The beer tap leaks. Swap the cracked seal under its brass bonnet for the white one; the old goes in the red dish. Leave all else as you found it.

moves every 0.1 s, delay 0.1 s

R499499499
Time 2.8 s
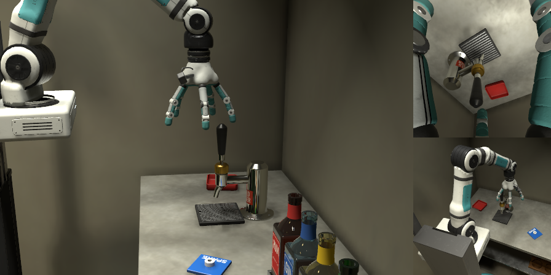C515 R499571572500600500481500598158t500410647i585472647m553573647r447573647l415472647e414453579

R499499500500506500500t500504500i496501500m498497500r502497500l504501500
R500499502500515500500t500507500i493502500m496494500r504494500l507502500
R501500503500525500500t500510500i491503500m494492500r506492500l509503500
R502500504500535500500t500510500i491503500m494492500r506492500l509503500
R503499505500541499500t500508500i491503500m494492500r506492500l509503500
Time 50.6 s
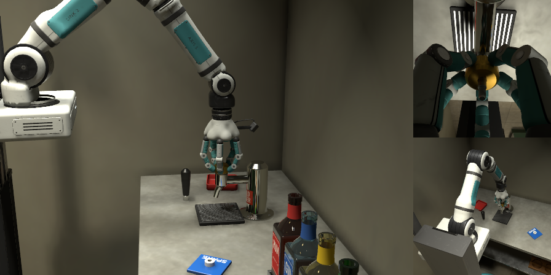C515 R515615599500600500437500422035t500475646i525492646m515521646r485521647l476491646e448476590

R499498499500450500500t500525485i468511478m481472478r521470476l532513478
R499498499500450500500t500526485i466511477m480471477r522469475l534513477
R499498499500449500500l533513477
R499498499500449500500
R499498499500450500500
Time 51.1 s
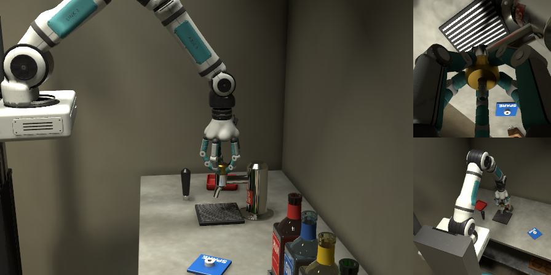C515 R515615599500600500528500404035t500475646i524492646m515521646r485521647l476492646e448476590

R500497499500450500500
R500497499500450500500
R500496499501449500500
R500495499501449500500i467511477m481470477l533514477
R500495499500450499500
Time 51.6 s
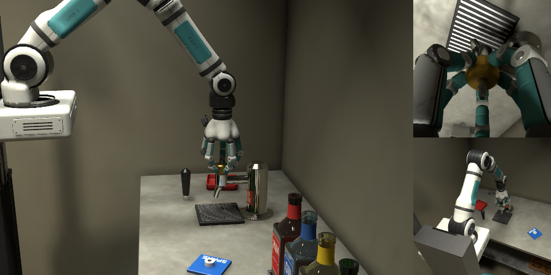C515 R515615599499600500595501468035t500475646i524492646m515521646r485521647l476492646e448476590

R500495499500450499500
R500495499500450500500
R500495499500449500500
R500495499500449499500
R500495499500450499500
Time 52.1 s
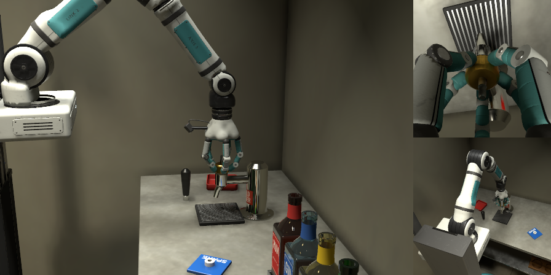C515 R515615599500600500580500560035t500475646i524492646m515521646r485521647l476492646e448476590

R500495500500450500500
R500495500500450500500
R500495500500449500500
R499495500500449500500
R499495500500450499500
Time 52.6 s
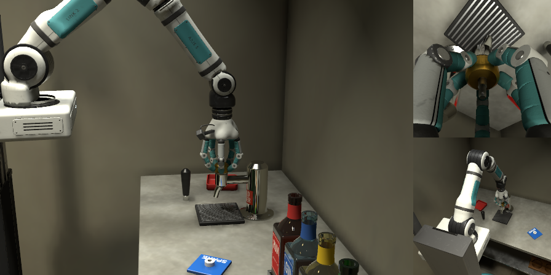C515 R515615599500600500497500600035t500475646i524492646m515521646r486521647l476492646e448476590

R499495500500450499500i467513477r521468475l532514477
R499495500500449500500
R499495499500449500500
R499495499500450500500
R499495500500450500500
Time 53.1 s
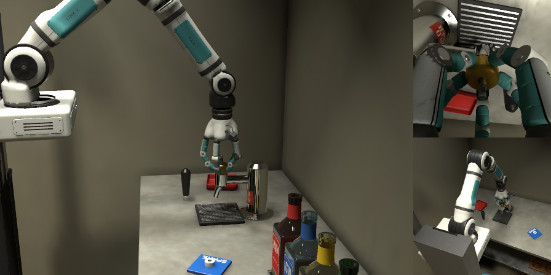C515 R515615599500600500416500555035t500475646i524492646m515521646r485521647l476492646e448475590

R499495500500455500500
R499495499500473499500
hold
R499495499500499500500
hold
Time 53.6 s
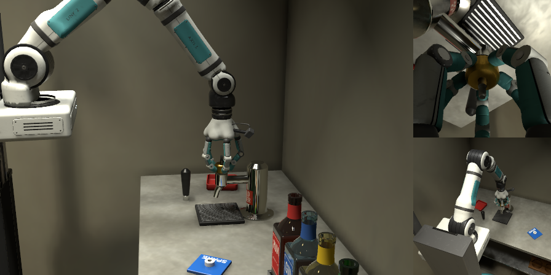C515 R515615599500600500400500505035t500475646i524492646m515521646r485521647l476492646e448475590

hold
R499496499t500519490i476509485m486477485r515476484l524511485
R499497499500501500500t500506498i492503497m496493497r505492497l508504497
Rt500499500i500500501m500500501r500500501l500500501
R499499499500502500500i501500500m500501500r500500499l499500500
R499500499500505500500t500500499m500500499r500500499l500500499
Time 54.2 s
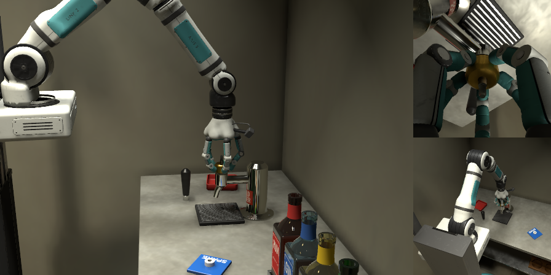C515 R515614599500600500400500507039t500474647i526492647m516523648r484523648l474492647e448475590

R499500499500510500500t500500499i500500499m500500499r500500499l500500499
R498500499500527500500t500497499i502499499m501502499r498501499l498499499
R498499499500543500500t500493500i506498499m504505499r495504499l494498499
R499499499500550500500t500492500l494498500
R499499499500552500500t500496500i503499500m502502500r498503499l497499500
